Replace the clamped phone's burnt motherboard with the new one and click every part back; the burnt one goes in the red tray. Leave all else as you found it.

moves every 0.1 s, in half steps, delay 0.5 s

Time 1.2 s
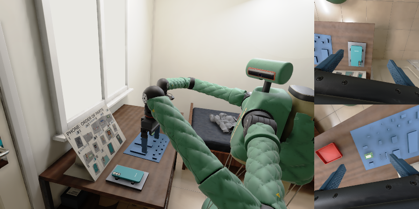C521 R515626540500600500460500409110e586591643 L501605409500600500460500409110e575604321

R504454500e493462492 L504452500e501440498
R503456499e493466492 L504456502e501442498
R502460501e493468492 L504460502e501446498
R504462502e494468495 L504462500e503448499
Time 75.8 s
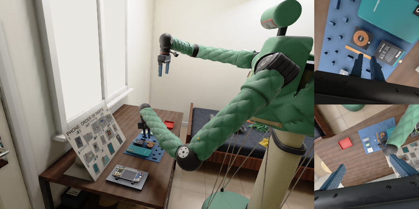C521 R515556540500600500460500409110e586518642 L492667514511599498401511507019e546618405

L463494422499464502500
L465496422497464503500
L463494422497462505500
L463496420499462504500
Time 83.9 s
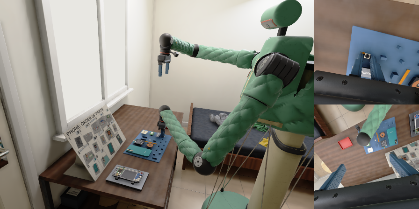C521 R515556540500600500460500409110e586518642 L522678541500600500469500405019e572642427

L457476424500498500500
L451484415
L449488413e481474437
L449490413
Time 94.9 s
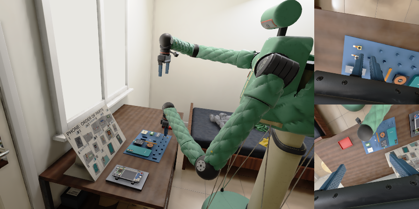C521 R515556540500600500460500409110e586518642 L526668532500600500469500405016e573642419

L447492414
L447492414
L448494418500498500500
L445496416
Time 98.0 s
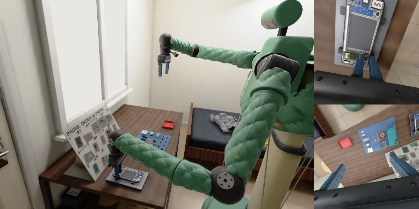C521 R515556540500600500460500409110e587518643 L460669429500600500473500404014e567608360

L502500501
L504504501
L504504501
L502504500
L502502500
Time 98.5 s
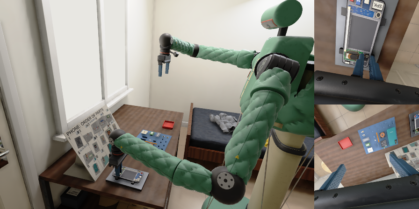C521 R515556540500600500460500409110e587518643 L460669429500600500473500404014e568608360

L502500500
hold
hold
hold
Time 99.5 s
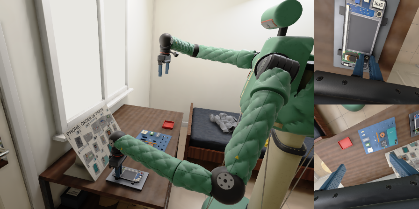C521 R515556540500600500460500409110e587518643 L460671429500600500473500404014e568609361

L502482501
L502468501
L502460501
L506466507
L519476528
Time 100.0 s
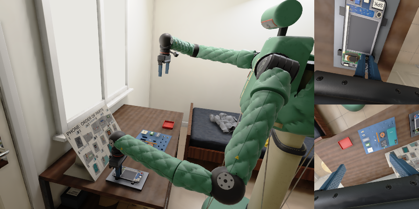C521 R515556540500600500460500409110e587518643 L461671429500600500473500404008e568609361

L533486552
L544490574
L554492588500502500500
L557496593
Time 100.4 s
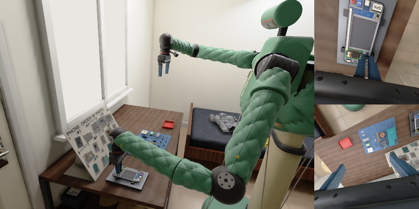C521 R515556540500600500460500409110e587518643 L461666430500600500473500404008e567607360

L555496592
L554496590500502500500
L557498591
L555500592
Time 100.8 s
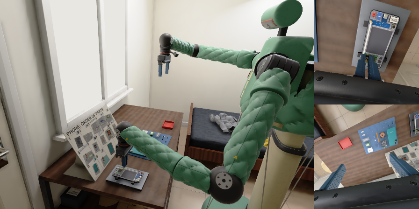C521 R515556540500600500460500409110e587518643 L468663443500600500473500404008e567610362

L557500593
L558500595500502498500
L555500592
L555502592
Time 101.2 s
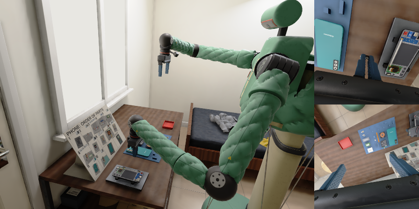C521 R515556540500600500460500409110e586518643 L480663463499600500471500404008e567617370

L556504589
L557504593
L555506592500502502500
L555508592
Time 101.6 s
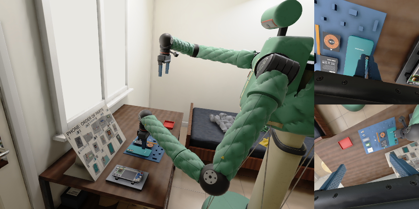C521 R515556540500600500460500409110e586518643 L491664484500600500470500404008e567624382

L557512591
L550516581
L543522570500502500500
L524532542
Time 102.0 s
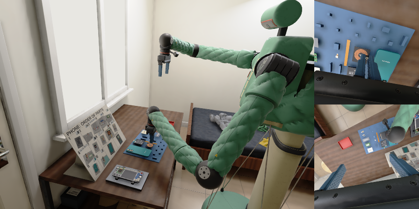C521 R515556540500600500460500409110e586518642 L503665504500600500470500405008e567631396

L509538512
L504526501
L502512500
hold
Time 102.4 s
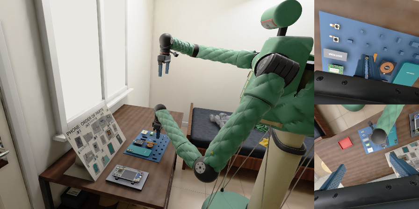C521 R515556540500600500460500409110e586518642 L514669523500600500469499405008e569638411

hold
hold
L502500500
L502504500
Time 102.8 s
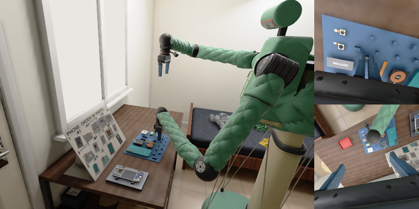C521 R515556540500600500460500409110e586518642 L515676527500600500469500405008e571640415

hold
L502498500500500500510
L502498500500500500507
hold
hold
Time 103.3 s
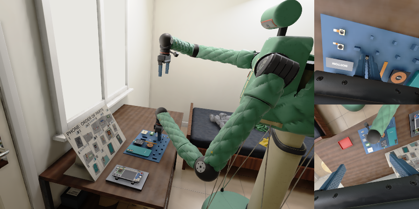C521 R515556540500600500460500409110e586518642 L515677527500600500469500405008e571640415

L502494501
L502484501
L501470498e482490504
L497458486
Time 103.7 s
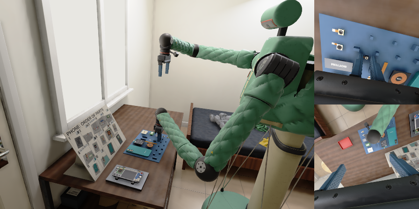C521 R515556540500600500460500409110e586518642 L515677526500600500469500405018e571640414

L489452472500500500497
L475462444500500500497
L463474420500498500500
L462484410
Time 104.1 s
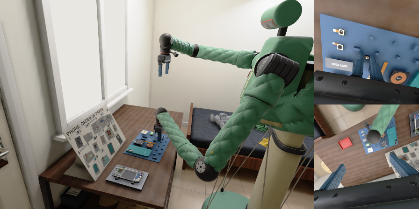C521 R515556540500600500460500409110e586518642 L515676527500600500469500405015e571640415

L459486407
L460490409
L460492411500498500500
L460494411
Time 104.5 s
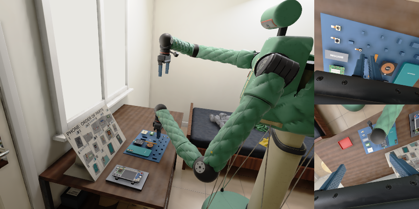C521 R515556540500600500460500409110e586518642 L512668519500600500469500405012e568637408

L460494411
L460494409
L460496409
L460496409498498500500
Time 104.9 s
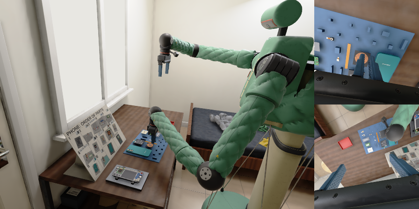C521 R515556540500600500460500409110e586518642 L503665499500600500470500405012e568631393

L460498409
L460500409500498500500
L460500411
L464502416
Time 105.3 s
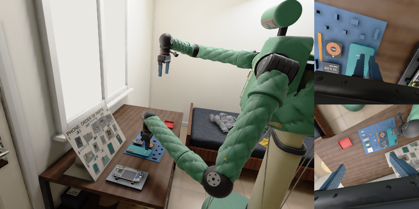C521 R515556540500600500460500409110e586518642 L494665479500600500471500404012e570624378

L467506423
L474508442498498500500
L482512459
L493510481
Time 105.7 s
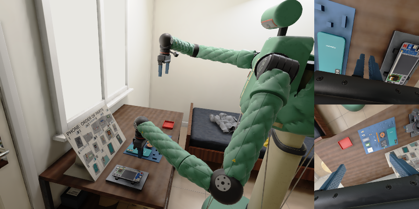C521 R515556540500600500460500409110e586518643 L485665458500600500472500404012e572616366

L501508494
L502502501500500502500
hold
hold
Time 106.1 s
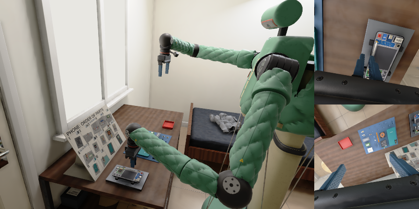C521 R515556540500600500460500409110e587518643 L477667442500600500472500404012e573611359

L502500501
L502504501
L502504501
L502504501
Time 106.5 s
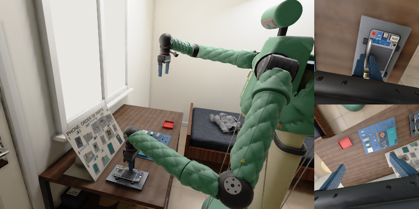C521 R515556540500600500460500409110e587518643 L476669439500600500473500404012e574610358

L502502501
L502500500
L502498500
hold
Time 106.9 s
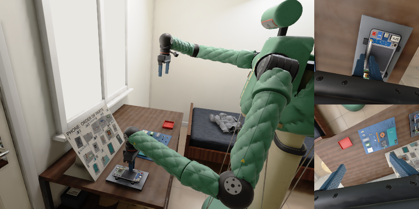C521 R515556540500600500460500409110e586518643 L476670439500600500473500404012e574611358

hold
L502496501500498500488
hold
L502496500500500500500
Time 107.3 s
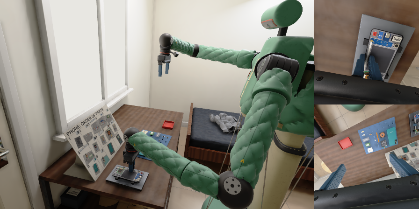C521 R515556540500600500460500409110e586518643 L476672440500600500473500404012e574611359

hold
hold
hold
L502482501
L504468501
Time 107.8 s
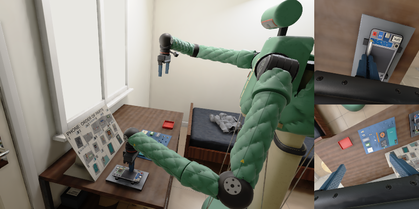C521 R515556540500600500460500409110e586518643 L476672439500600500473500404003e574611359

L505462503
L504466509
L509476531
L518486557
L526490582500502500500
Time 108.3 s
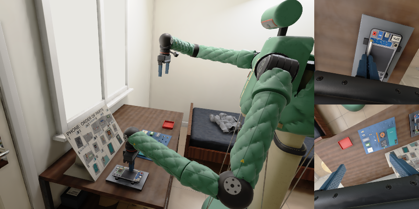C521 R515556540500600500460500409110e587518643 L476670439500600500473500404003e574611358

L527492596
L528494602
L531496604500502500500
L530498600
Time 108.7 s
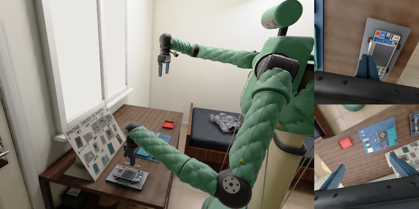C521 R515556540500600500460500409110e587518643 L477664444500600500473500404003e572610359

L530498600
L530498600
L530502600500502500500
L528502602
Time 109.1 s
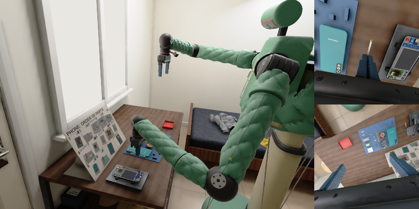C521 R515556540500600500460500409110e587518643 L483663465500600500472500404003e568617371

L530502600
L530504602
L530506600500502502500
L530506600
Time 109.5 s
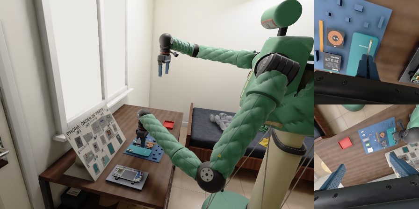C521 R515556540500600500460500409110e586518642 L488664488500600500471500404003e565625386

L529510596500502500500
L525518589
L521528571
L514536540502502501500
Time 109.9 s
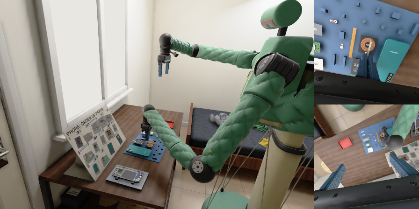C521 R515556540500600500460500409110e586518642 L494665510500600499471500404003e562631403

L506538515
L502528500
L501512498500500500500
L502502500
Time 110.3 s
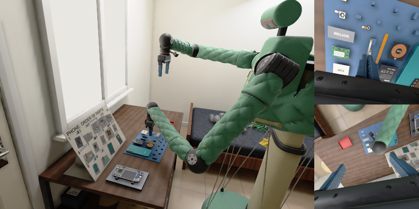C521 R515556540500600500460500409110e586518642 L499669531500600499470499405003e561635421

hold
hold
L502498500
hold
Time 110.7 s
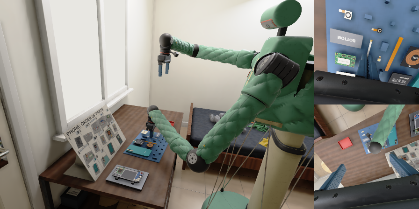C521 R515556540500600500460500409110e586518642 L500677534500600500469500405003e563637425

hold
hold
L501498498
hold
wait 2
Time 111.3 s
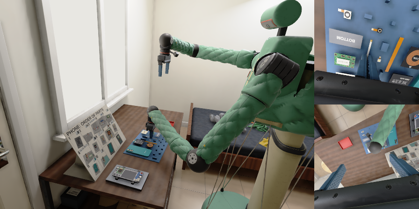C521 R515556540500600500460500409110e586518642 L500677534500600500469500405003e563637425

L502500501
L502502501
hold
L502498500500500500510
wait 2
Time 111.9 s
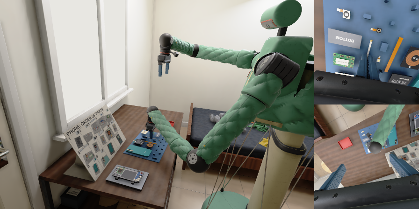C521 R515556540500600500460500409110e586518642 L500677534500600500469500405003e563637425

hold
L502496500
L502484500e485492508
L501470498
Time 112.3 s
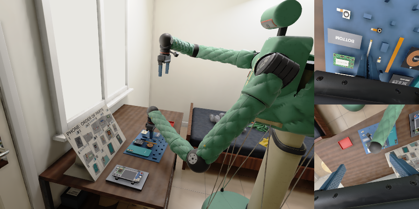C521 R515556540500600500460500409110e586518642 L500678534500600500469500405003e563637425

L497456488
L492450475500500500523
L479458447
L467472423500498500500
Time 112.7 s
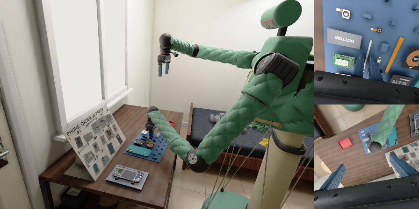C521 R515556540500600500460500409110e586518642 L500678534500600500469500405013e563637425

L463484412
L465488412
L465490412
L463492412500498500500
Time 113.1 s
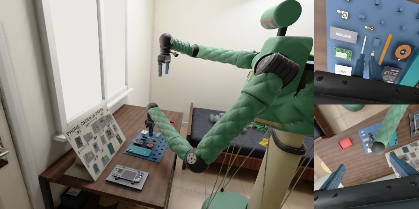C521 R515556540500600500460500409110e586518642 L499669529500600500469500405016e561635422

L463492414
L465494414
L465494414498498500500
L465496414
